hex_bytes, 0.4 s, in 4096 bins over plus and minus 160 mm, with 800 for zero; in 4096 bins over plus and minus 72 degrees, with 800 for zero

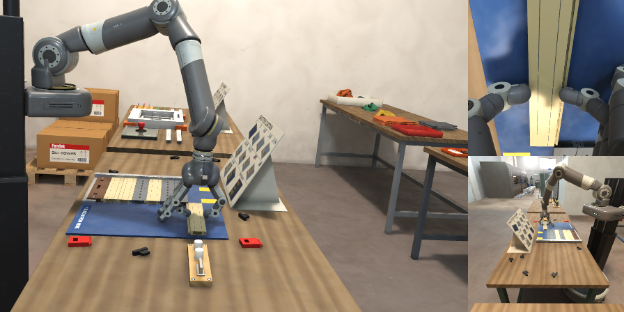R -68 527 1400, -3 100 -2, -99 -3 -11, 36, tips 0 -32 158, 30 102 174, 0 27 160, -30 105 172. Base. Camera 541, 2 23 97, 100 -9 0

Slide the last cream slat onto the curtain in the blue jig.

75A80B7F8800800800DD3800800800800800800800800800800800800800800800
